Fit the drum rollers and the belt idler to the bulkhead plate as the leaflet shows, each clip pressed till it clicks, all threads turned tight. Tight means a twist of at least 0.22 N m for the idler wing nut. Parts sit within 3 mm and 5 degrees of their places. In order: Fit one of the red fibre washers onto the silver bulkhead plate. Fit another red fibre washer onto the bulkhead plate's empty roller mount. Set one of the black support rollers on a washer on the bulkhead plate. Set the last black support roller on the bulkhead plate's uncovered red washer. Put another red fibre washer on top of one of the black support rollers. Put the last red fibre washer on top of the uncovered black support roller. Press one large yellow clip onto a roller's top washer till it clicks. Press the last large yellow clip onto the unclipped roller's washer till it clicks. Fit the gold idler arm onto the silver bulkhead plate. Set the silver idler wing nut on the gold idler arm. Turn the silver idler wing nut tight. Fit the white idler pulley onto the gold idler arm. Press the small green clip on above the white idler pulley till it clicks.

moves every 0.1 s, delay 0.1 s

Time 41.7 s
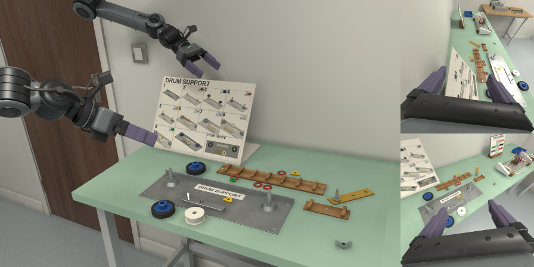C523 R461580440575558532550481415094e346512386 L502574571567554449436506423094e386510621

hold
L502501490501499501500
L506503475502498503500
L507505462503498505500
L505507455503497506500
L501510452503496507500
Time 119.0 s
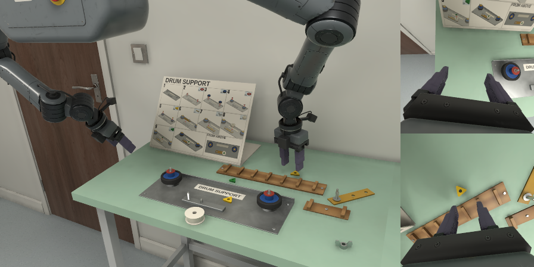C523 R563641504506600506565501424044e565521441 L423625528538583541574500432085e330539530

R511506517495501504500
R505503507498500502500
R502500501
hold
hold
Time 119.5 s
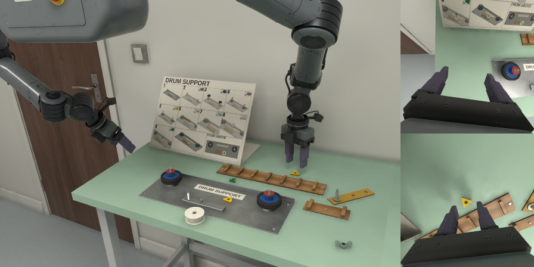C523 R567643510500600500564500423044e561525454 L423625528538583541574500432085e330539530

R500513500
R501524498
R500524498
R501517500
R501509500
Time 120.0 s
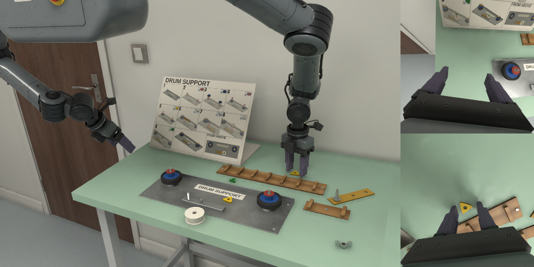C523 R567651509500600500564500423044e557529457 L423625528538583541574500432085e330539530

hold
hold
R500500500500500500471
hold
hold
hold
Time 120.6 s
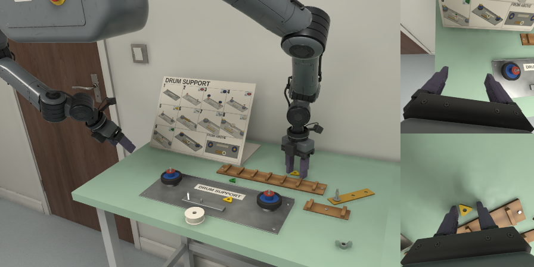C523 R568653509500600500564500423040e556530458 L423625528538583541574500432085e330539530

hold
hold
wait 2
R492486500500494500500
R482473500500487500500
R470471499500480500500
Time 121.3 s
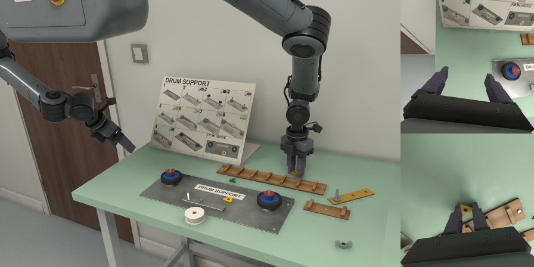C523 R566650509500600500567500425026e557529456 L423625528538583541574500432085e330539530

R458475499500474500500
R450480499500472500500
R448485499499472500500
R447489500499472501500
R446491500500472501500
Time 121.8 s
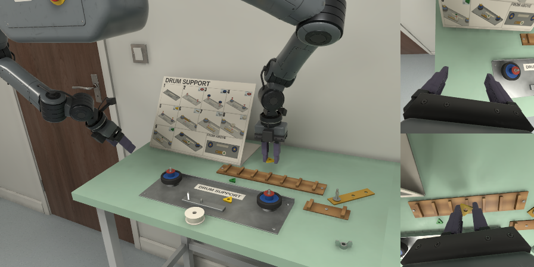C523 R543637509501600500593499464026e562523453 L423625528538583541574500432085e330539530

R446493500500472500500
R446495500500473500500e490505522
R446496500500473500500
R446496499499472500500
R446498499499472501500
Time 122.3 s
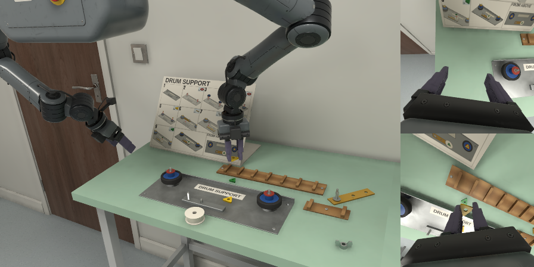C523 R513634509500600501599500517026e558525463 L423625528538583541574500432085e330539530

R445499500500473501500
R445500499500473500500
R446500499500473500500
R447501500500473500500
R450502499500474500500
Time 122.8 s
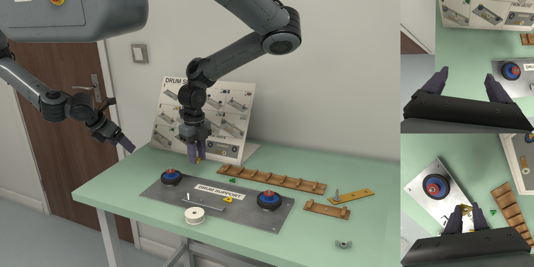C523 R483633508500600500576500564026e544531479 L423625528538583541574500432085e330539530

R458503499500479500500
R468503500500484500500
R484502500500491500500
R495500500
hold
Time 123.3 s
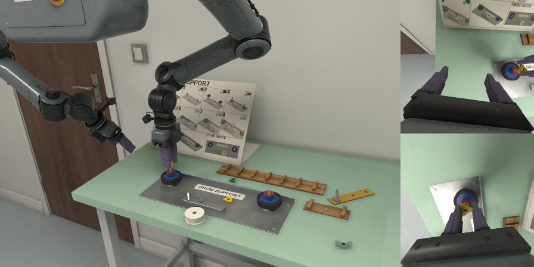C523 R463634508500600500549500587026e529535489 L423625528538583541574500432085e330539530

hold
R501505500500501500500
R502511500
R501513500500501500500
R500511500
